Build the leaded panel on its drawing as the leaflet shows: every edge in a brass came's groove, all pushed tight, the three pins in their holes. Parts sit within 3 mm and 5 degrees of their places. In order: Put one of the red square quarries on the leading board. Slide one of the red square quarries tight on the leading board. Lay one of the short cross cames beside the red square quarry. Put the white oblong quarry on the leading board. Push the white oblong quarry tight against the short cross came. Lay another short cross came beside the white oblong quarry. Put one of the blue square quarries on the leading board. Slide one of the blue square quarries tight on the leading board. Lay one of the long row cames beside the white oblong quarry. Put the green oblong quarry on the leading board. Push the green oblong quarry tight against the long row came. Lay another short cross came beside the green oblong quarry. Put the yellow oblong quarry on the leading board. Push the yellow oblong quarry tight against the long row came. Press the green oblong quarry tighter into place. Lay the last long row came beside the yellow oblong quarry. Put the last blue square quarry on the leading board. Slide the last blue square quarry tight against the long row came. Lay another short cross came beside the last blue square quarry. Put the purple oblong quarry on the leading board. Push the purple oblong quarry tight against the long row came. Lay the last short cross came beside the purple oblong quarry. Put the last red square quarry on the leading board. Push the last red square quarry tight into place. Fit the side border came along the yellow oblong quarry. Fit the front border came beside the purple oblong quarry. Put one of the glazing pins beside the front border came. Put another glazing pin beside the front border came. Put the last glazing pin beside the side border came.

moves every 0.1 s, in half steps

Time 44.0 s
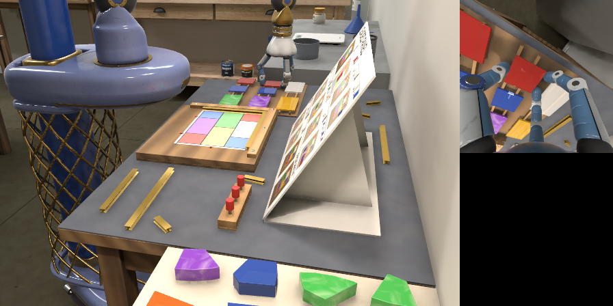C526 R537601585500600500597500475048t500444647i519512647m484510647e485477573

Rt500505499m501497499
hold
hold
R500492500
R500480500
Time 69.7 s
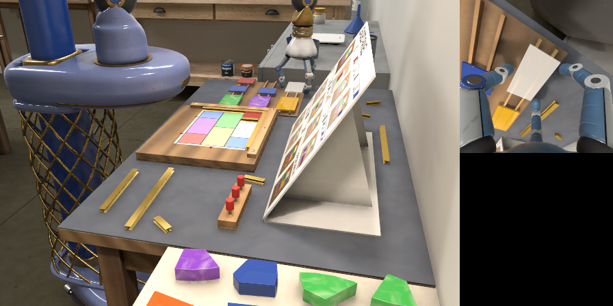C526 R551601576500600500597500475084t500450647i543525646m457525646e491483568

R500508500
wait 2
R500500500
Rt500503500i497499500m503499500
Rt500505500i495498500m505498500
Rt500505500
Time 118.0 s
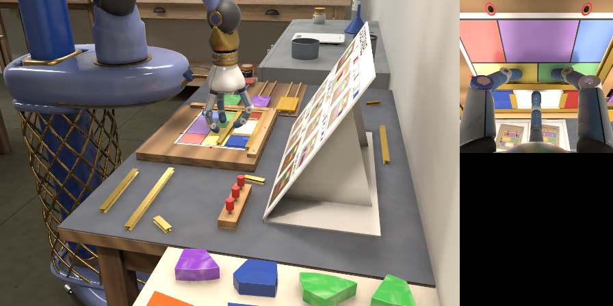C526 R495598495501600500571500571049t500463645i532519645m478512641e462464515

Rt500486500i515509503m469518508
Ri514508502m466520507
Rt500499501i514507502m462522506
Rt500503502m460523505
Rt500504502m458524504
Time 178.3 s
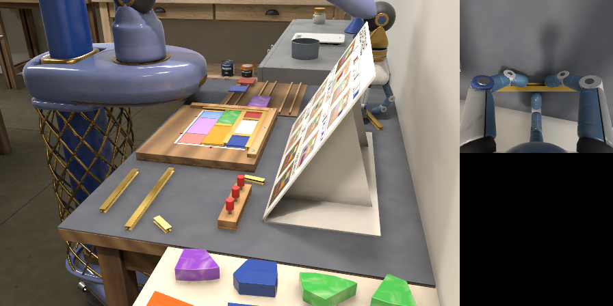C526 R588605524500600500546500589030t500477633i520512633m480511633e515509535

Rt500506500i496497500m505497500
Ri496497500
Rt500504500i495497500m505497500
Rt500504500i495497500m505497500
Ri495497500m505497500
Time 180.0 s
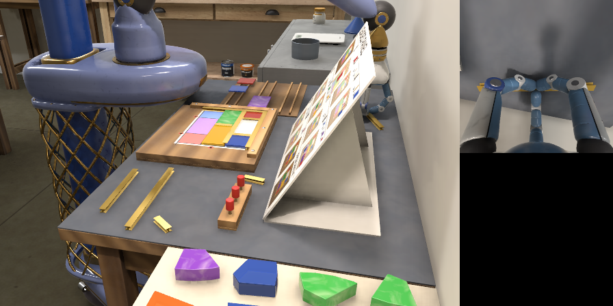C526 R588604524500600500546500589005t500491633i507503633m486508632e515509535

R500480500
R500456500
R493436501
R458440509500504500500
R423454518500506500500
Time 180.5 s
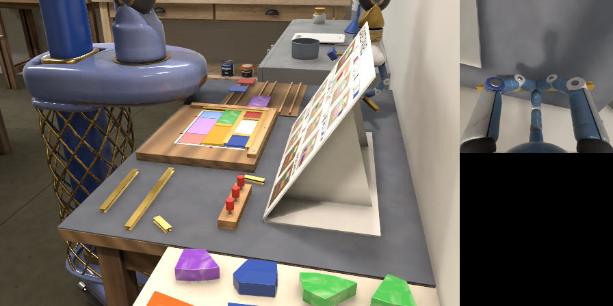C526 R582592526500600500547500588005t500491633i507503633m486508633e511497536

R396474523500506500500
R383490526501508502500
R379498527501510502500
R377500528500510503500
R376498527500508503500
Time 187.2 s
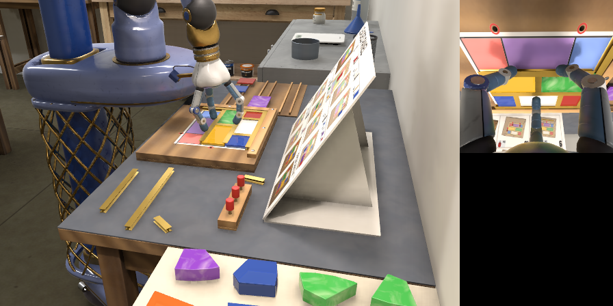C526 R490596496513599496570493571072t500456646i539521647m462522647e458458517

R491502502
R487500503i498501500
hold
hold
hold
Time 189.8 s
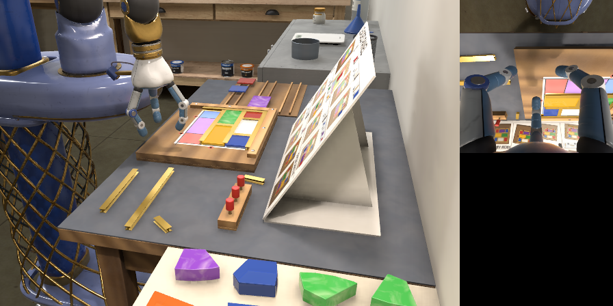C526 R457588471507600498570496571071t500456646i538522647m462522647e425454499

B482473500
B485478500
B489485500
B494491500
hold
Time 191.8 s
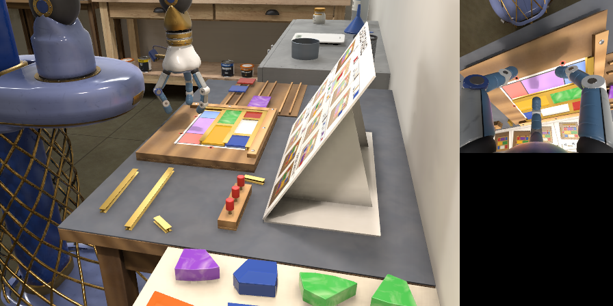C526 R472588505503600497592498539069t500457645i537522646m463522645e432454515

R560502604503528500500
R560502604503528500500
R558502603503526500500
R558500603503526500500
R560500604503528500500
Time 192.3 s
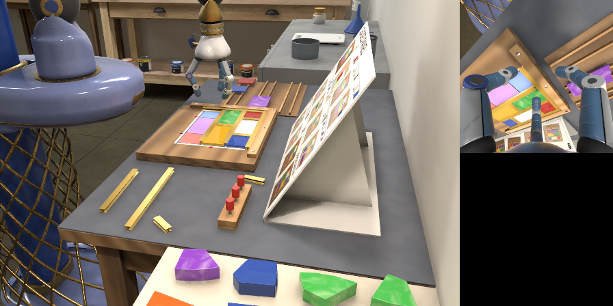C526 R489589534501600498599499514069t500457645i537522646m463522645e441460531

R558502603503528500500
R558502603503526500500
R558502603502526499500
R559502600502526499500
R554504591504524499500
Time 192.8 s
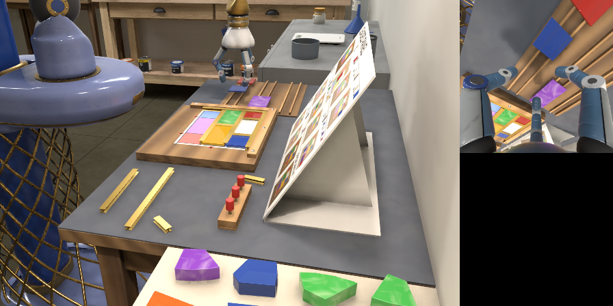C526 R505589563499600498599500487069t500457645i537522646m463522645e449470547

R539510564503516497500
R521514537502510499500
R509508516
hold
R500500497
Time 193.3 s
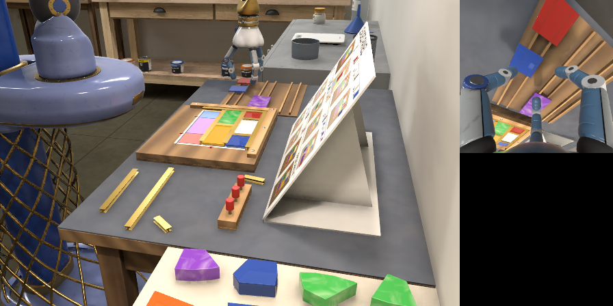C526 R511591573499600500598500478069t500457645i537522646m463522645e452476552

hold
hold
hold
Rt500494500i498499501m502499501
hold
Rt500494500
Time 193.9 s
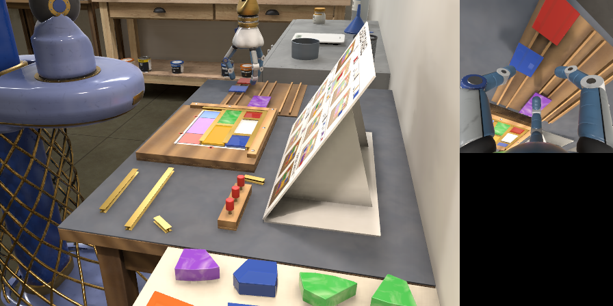C526 R511592572500600500598500479071t500453645i536521647m464521646e452476552

Rt500494500i498499501m502499501
Rt500494500i498499501m502499501
Rt500494500
Rt500495500i498499501m502499501
Rt500496500i498499501m502499501
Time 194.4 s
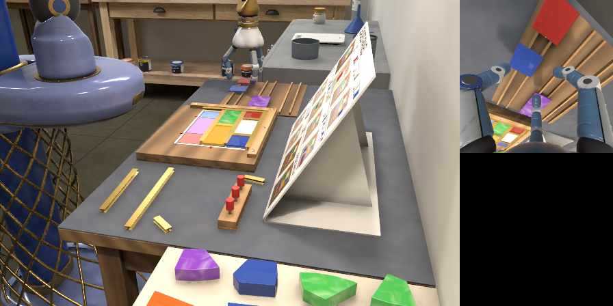C526 R511591572500600500598500479073t500444645i534520648m466520647e452476552

Rt500497500i498499501
Ri498498500m502499500
Rt500498500i497498500m502498500
Ri497498500
R500502500i497498500m502499501
R500516506500502500500t500499501i497498500m502499501
R498530513i497498500m503499501
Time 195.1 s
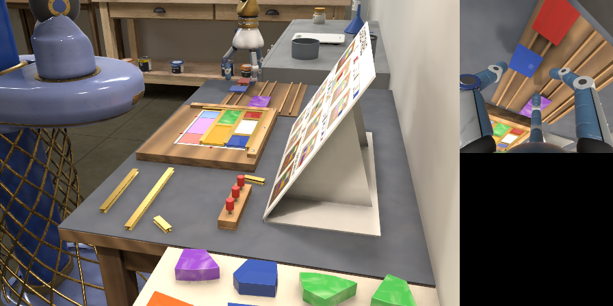C526 R511593573500600500598500478069t500440646i529516648m470518649e453477552

R498534513500502500500t500499501i497498500m503498500
R498532507t500498500i497498499m504498499
R498524501t500497500i496498499m504497499
R499516498t500497500m504498499
R500508500i497499500m503498500
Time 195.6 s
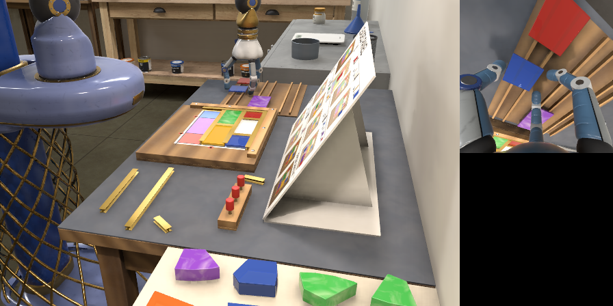C526 R510601575500600500597500477063t500437646i524514648m475515648e455482555

Rt500498500i497499500m503498500
Rt500498500i497498500m503498500
Rt500498500m503498499
Rt500507500i497498499m503498499
Rt500507501i497498500
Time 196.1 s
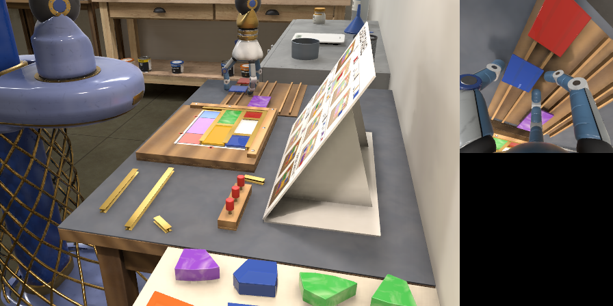C526 R510601575500600500597500477056t500439647i520511647m479512647e456482555

Rt500507501i497498500
Rt500506500i497498499
Ri498499499
Rt500504499
Rt500505499i499498499
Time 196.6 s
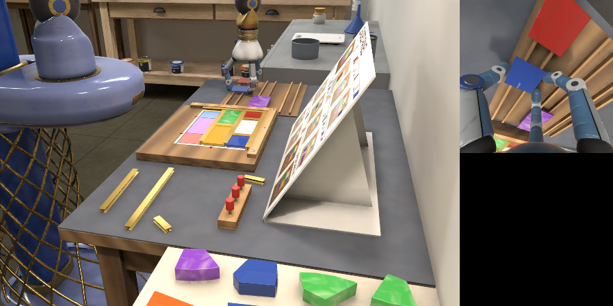C526 R510601575500600500597500477049t500445647i517511647m480512647e456482555

Rt500507500i498497499
Rt500508500i498496499m501499500
Ri498495499
Rt500507500
hold
hold
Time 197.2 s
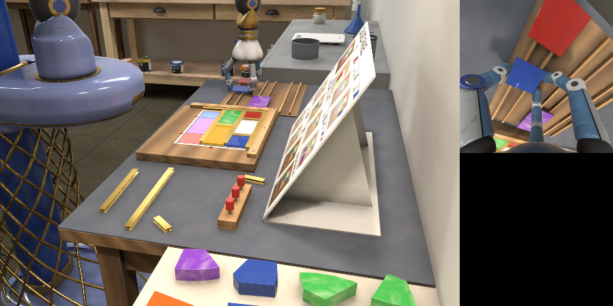C526 R510601575500600500597500477048t500447647i517511647m480513647e456482555

R500492500
R499480498
R499462498
R496448493e476470494
R482454460
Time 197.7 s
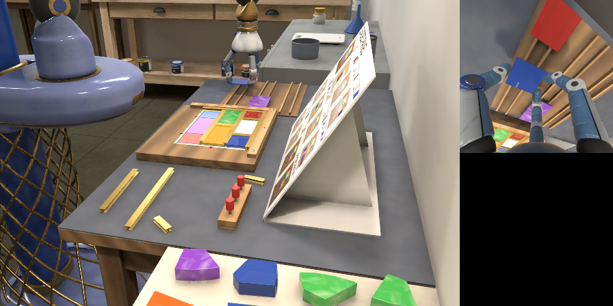C526 R510593574500600500597500477048t500447647i517511647m480513648e452477553

R468470425500502500500
R458484404
R453494398
R453500395
R453500395
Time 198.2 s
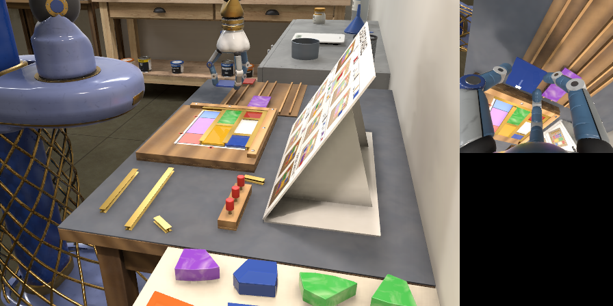C526 R499589549501600500597499476048t500447647i517511647m480513648e446465540

R453498395498502501500
R453498395
R454500400500502503500
R458502407
R469504432
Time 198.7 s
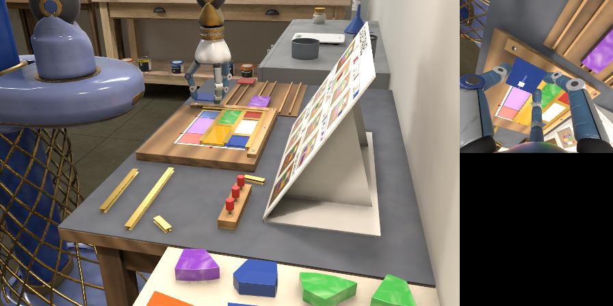C526 R486590521500600500597500475048t500447647i517511647m480513648e441459525

R481506459
R492504481
R498500494500502500500
hold
hold
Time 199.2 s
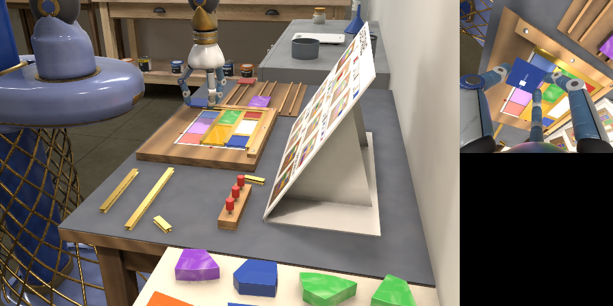C526 R483590515500600500597500474048t500447647i517511647m480513648e441459522

R501518504
R501534507498502501500
R502534506
R500524503
hold
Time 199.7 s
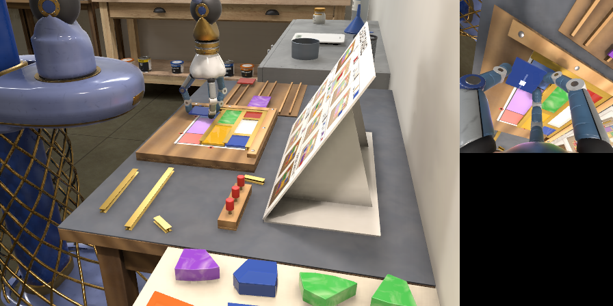C526 R484597516499600500596501473048t500447647i517511647m480513648e446463523

R500502500
R500502500t500501500
hold
Rt500494500i502501500m500500501
Rt500494499m500501500
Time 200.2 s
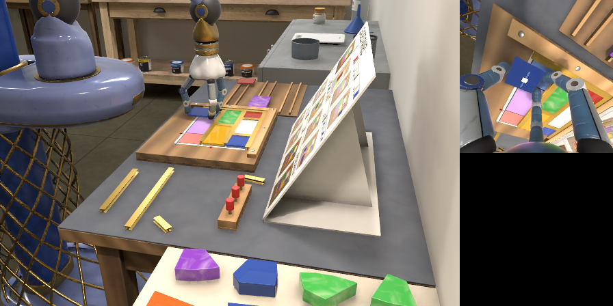C526 R484597516500600500596500473051t500443647i517511647m481512647e446463523

Rt500494499
R498502501502500499500t500496500i502502500m499501500
Rt500499500i502502500
R500500500t500500501i502502500
hold
Rm500500501
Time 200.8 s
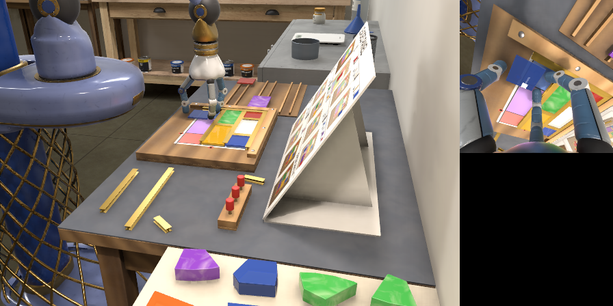C526 R483597516500600500596500473056t500439647i520514647m480512647e446463523

Rm501499501
hold
Rm501499500
Rm501500500
Ri500499500m500500499
R498500501t500501499
R497488500500494500500m499501499
R490476498501484502500t500501500m499501500
R475482492500462503500m498500500
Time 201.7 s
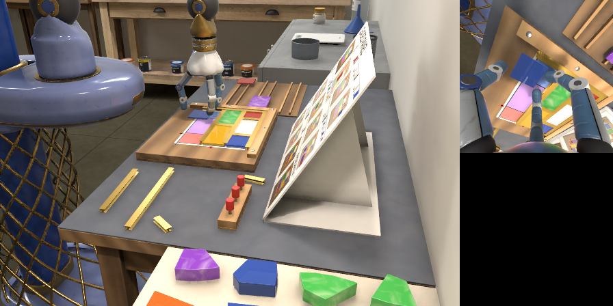C526 R482594516500600500599500483055t500440646i520513647m480513647e444461522

R461494485500440503500i501500500
R454498486501432504500
R454500486500432506500
R458504488498438504500
R467508489500448503500
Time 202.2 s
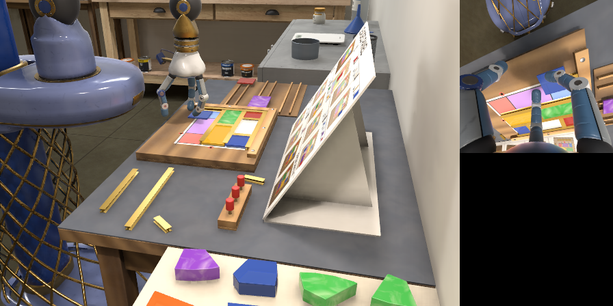C526 R470595512497600498590503543056t500440647i521513647m479512647e439458517

R481514493500470503500
R496518498
R516512497
R528504492500500500500
R532502491m499501500
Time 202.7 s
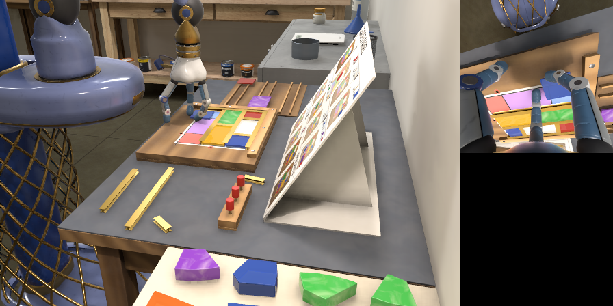C526 R472597511496600498586504551056t500440647i521512647m479512646e442460515

R530502493
R526500494m498502501
R519500494i500502500m497503501
R513500497i498505500m496503502
Ri494509499m495503502
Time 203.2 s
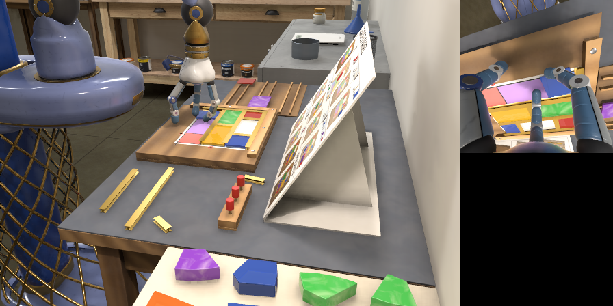C526 R477597510496600498586505551058t500440647i526508647m479513646e444462514

Ri492508499
R503502500i491507498
R493502501i492505499m497501501
R486502502i491504499m498500501
R481502503i494501499m500498500
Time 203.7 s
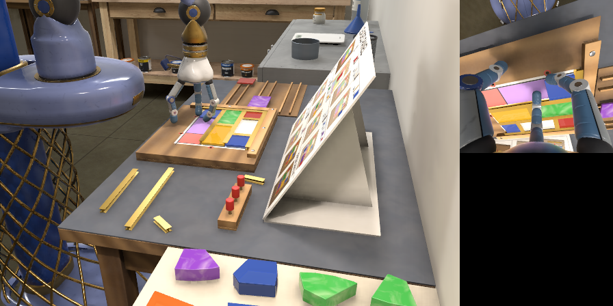C526 R475597510497600498586504551059t500440647i516517646m475515648e443461514

R480502504i498496500m504495499
R489502509i504495501m507493498
R499502514i506497501m509493497
R503502516m506496498
R504500517i505500500m500502500
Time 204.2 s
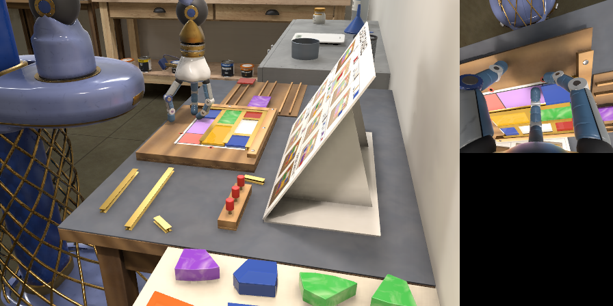C526 R474597513496600498586504550050t500440647i519512646m484507645e443461516

R504500517i507501501m496504501
R504500515i508502501
R502500509m496503501
Ri504503502
Ri500503502m498504502
R502500499i497503502m498506502
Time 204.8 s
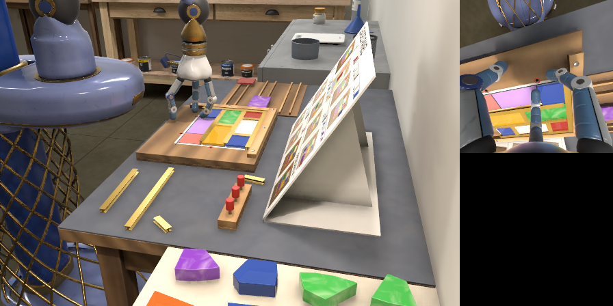C526 R475597516496600498586504550058t500440647i525513647m478511646e443461518

R506502492i494503501m498507502
R513502484i491502500m499506501
R517504486i490500498m501504500
R516504491i493498497m501500499
R510502497i499496497m500496499
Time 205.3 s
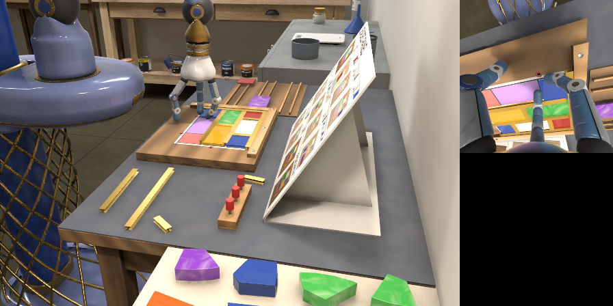C526 R477597513496600498586504551055t500440647i517513647m480516647e444462516

Ri504497498m498493499
Ri508499499m497492500
R499500498i509502500m497493500
R490500501i504503502m500500501
R483496501i499502502m501506501
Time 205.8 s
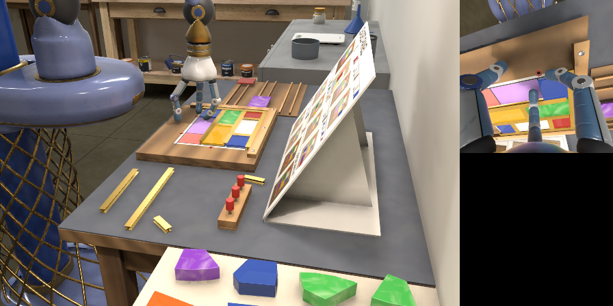C526 R477597513496600498586504550058t500440647i525511645m477507646e444461516

R483478499i497501501m503511501
R492460494i497500500m502506500
R510464487i498500500m500501500
R524480482m499497500
R518492487
